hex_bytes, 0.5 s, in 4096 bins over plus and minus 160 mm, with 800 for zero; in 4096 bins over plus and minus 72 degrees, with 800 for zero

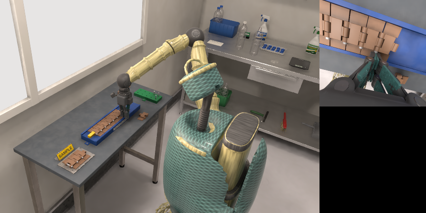R -122 1047 1470, 3 100 -2, 49 0 87, 0. Base. Camera 1100, 5 55 83, 100 -9 0

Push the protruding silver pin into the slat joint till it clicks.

827802804800800800FFA800800800
